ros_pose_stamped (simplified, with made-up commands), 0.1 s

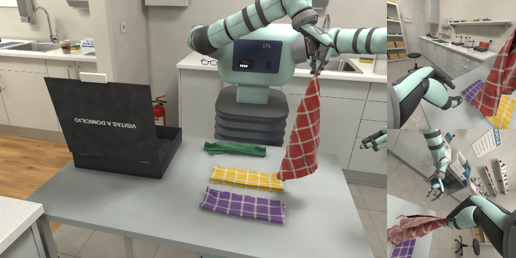R 495 153 408, 18 -9 -98, 55 84 2, 0, tips 12 35 105, 14 47 106, 6 37 54. L 548 301 234, -28 -72 -63, -92 38 -2, 12, tips 13 -22 104, 13 -56 105, 6 -37 62. Base. Camera 1310 -8 598, -89 -18 -43, -20 98 1
right_pose: {position: {x: 0.4952, y: 0.1534, z: 0.4083}, orientation: {x: 0.285, y: 0.953, z: -0.019, w: 0.098}}
right_gripper: {position: 0.0000}
right_thumb: {thumb_x: 0.0123, thumb_y: 0.0350, thumb_z: 0.1054}
right_index: {index_x: 0.0135, index_y: 0.0472, index_z: 0.1064}
right_middle: {middle_x: 0.0057, middle_y: 0.0372, middle_z: 0.0543}
left_pose: {position: {x: 0.5478, y: 0.3011, z: 0.2344}, orientation: {x: 0.499, y: -0.753, z: 0.246, w: 0.350}}
left_gripper: {position: 0.0120}
left_thumb: {thumb_x: 0.0126, thumb_y: -0.0220, thumb_z: 0.1040}
left_index: {index_x: 0.0127, index_y: -0.0564, index_z: 0.1054}
left_middle: {middle_x: 0.0056, middle_y: -0.0368, middle_z: 0.0624}
base: {forward: 0.0000, left: 0.0000, turn_left: 0.000}

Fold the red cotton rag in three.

right_pose: {position: {x: 0.4949, y: 0.1509, z: 0.4176}, orientation: {x: 0.319, y: 0.946, z: -0.015, w: 0.061}}
right_gripper: {position: 0.0001}
right_thumb: {thumb_x: 0.0135, thumb_y: 0.0454, thumb_z: 0.1021}
right_index: {index_x: 0.0155, index_y: 0.0350, index_z: 0.1022}
right_middle: {middle_x: 0.0057, middle_y: 0.0372, middle_z: 0.0542}
left_pose: {position: {x: 0.5442, y: 0.3023, z: 0.2213}, orientation: {x: 0.518, y: -0.720, z: 0.273, w: 0.371}}
left_thumb: {thumb_x: 0.0126, thumb_y: -0.0221, thumb_z: 0.1040}
left_index: {index_x: 0.0126, index_y: -0.0562, index_z: 0.1054}
left_middle: {middle_x: 0.0056, middle_y: -0.0369, middle_z: 0.0624}
base: {forward: 0.0001, left: 0.0000, turn_left: 0.000}
